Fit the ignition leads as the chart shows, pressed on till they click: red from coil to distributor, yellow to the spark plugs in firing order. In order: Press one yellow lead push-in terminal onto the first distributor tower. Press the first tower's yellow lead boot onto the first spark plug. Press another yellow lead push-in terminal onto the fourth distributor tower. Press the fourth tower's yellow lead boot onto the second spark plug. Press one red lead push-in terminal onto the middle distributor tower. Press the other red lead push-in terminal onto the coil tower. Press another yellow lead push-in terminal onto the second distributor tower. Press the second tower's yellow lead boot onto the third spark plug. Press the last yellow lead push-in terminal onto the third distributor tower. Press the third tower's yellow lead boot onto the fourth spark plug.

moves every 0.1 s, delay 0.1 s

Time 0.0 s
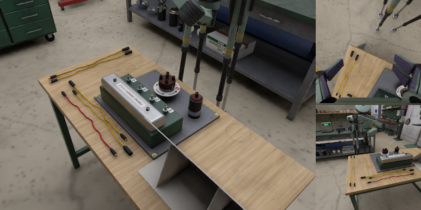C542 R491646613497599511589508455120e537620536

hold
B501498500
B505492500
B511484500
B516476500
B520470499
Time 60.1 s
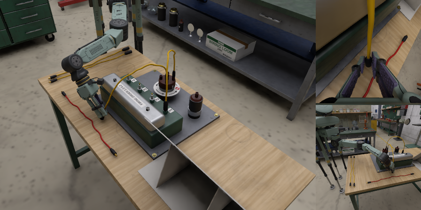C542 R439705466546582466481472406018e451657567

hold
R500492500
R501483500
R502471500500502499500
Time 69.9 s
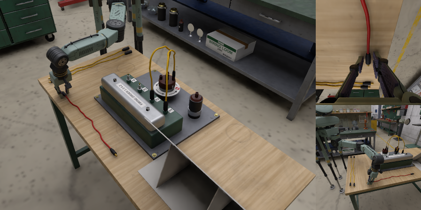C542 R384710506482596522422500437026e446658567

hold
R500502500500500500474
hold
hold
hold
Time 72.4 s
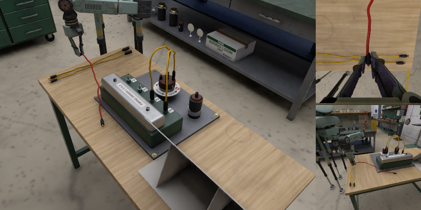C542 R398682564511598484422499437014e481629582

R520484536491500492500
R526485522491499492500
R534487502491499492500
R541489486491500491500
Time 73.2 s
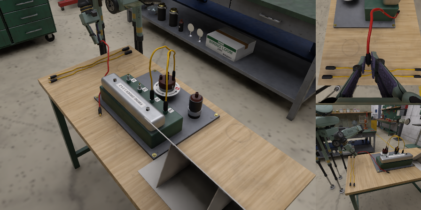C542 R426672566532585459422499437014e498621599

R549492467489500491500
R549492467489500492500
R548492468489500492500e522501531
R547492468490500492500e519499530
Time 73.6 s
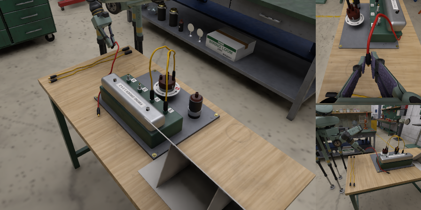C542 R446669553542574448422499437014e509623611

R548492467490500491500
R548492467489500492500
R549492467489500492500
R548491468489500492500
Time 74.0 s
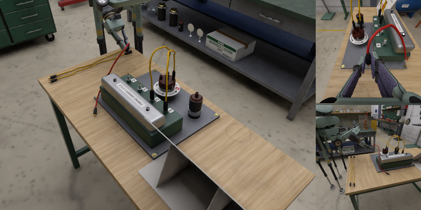C542 R466666540550561439422500437014e515624622

R549491467489500491500
R547492468489500492500e508503518
R547492468489500492500
R548492468489500492500
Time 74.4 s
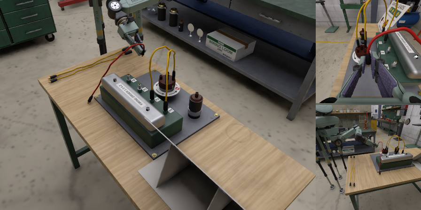C542 R486662526556546431422500437014e519626630

R544496470491500493500
R540500472491500493500
R533508476493500495500
R525516481495500496500
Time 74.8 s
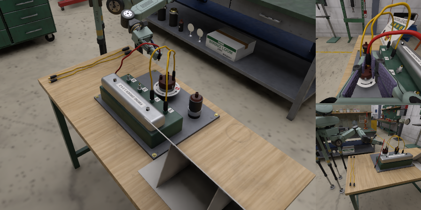C542 R504661515560531426423500437014e521631631

R514522488
R507524492
R502520496
R500513498
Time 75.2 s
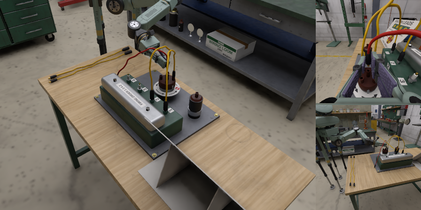C542 R509670510561527425423500437014e522637629

R500507500
hold
hold
hold
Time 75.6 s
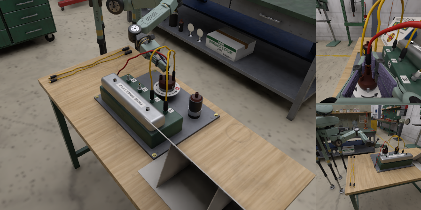C542 R509673510561527425422500437014e522638629

R500500499499500500500
hold
R500500500
hold
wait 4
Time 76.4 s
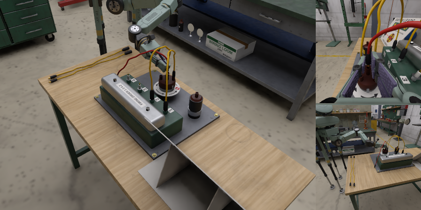C542 R509672510561527425422499437014e522639629

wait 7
R500502500
R500505500501501499500
R500508500
R500510500
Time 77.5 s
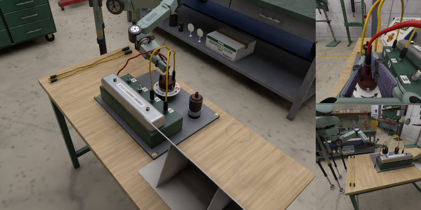C542 R509674510560527425422500437014e522639629

R500512500
R500515500501500500500
R501518499502500501500
R501519499503500502500
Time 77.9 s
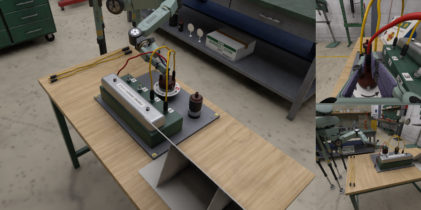C542 R509677510561525424422501438014e523642628

R501517499
R501514500
R500510500503500502500
R500506500502500501500e499495500
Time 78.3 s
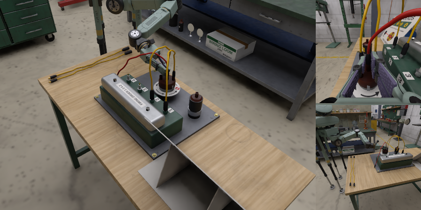C542 R509678510561524424422501438014e523642628

R500505500
hold
hold
R500503500501500501510
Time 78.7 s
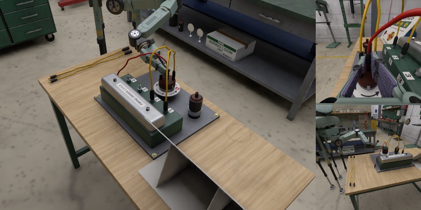C542 R509678510561525424422501438014e522641628

R500502500501500501509
hold
hold
hold
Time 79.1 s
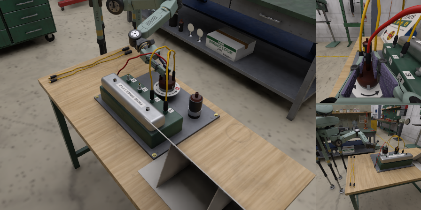C542 R509678510560526425422501438023e522641628

hold
hold
hold
R496496506
R491492512500500500513
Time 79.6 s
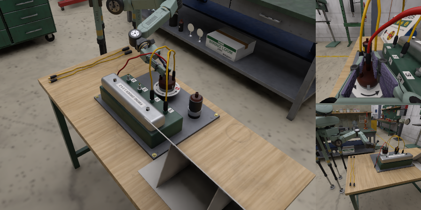C542 R509678510560526425422501438023e523641628

R485486520501499501500
R480483527502498502500
R476480535504496505500
R473480540506494507500
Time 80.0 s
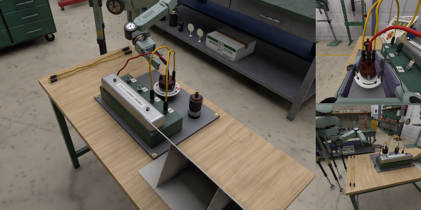C542 R501671521561530427423500436036e523635632

R471483542508491510500
R469489540509490512500
R464494531509490513500
R459498520509490513500e486495465
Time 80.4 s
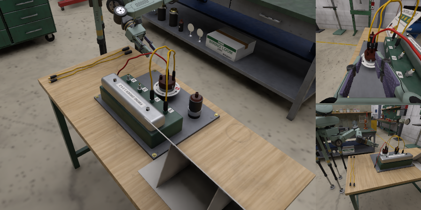C542 R488666537563547438432496427036e521631630

R452503505509489514500e476486453
R448507494509489515500e468482448
R446509487508490515500e465489448
R445510484507491515500e463489453
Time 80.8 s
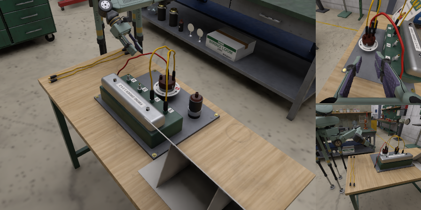C542 R468668536559566454444493417036e509626610

R446510484506491514500e464493458
R444510483505491515500e464503458
R444510483505492516500e466510462
R446511483504492515500e466501470
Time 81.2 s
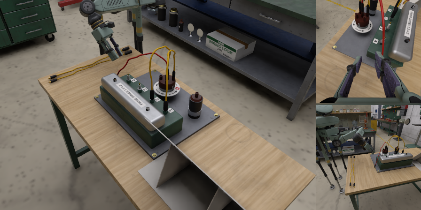C542 R445672529549581467457489410036e494626593

R451513484503493514500e469500476
R459515485502494512500e476507480
R474520487501496510500
R487522488500497507500
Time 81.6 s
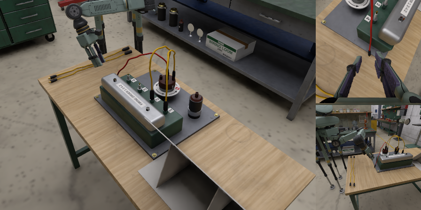C542 R428678523537589475468487406036e483628584

R498522491
R503519494500500501500
R504511497
R502504499
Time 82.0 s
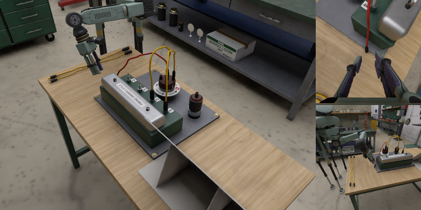C542 R428686520535590475470486406036e484633582

R501500500
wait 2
R500500500
R502505499500501500492
R506514498500501499500
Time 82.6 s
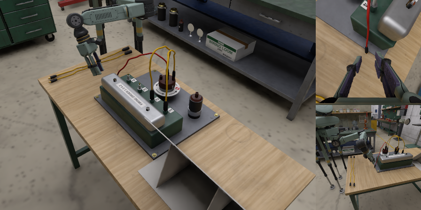C542 R428686520535590475469486406036e484634583

R511525497500502498500e507508502
R514534496499503498500e508511502
R515535495499503498500
R514533493
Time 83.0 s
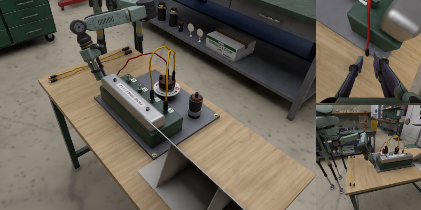C542 R433697519536589473466486407028e488638583

R511526493
R508518495
R505511497
hold
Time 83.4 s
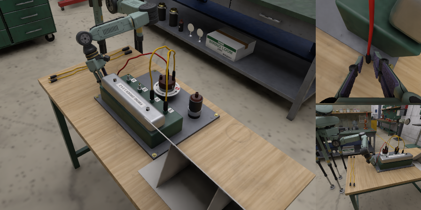C542 R437707516537589473465486407028e489643583

R501501500
hold
R500500500500500500472
hold
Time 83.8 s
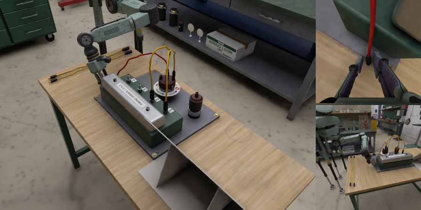C542 R438708516537589473465486407027e489643584

hold
hold
hold
hold
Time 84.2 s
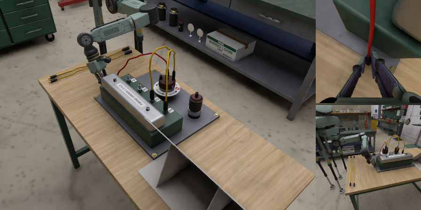C542 R438708516537589473465486407014e489643584

hold
hold
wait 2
R500492500
R501482501500501499500
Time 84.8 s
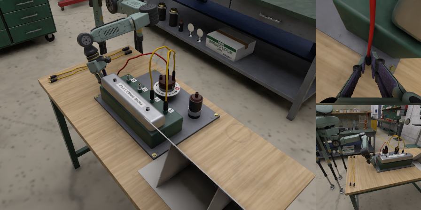C542 R438707516537589473465486407014e489643584

R503470503500502499500e503482506
R506462506499503498500e504476509
R510456510499504497500e507473513
R514454513500505496500e511474517
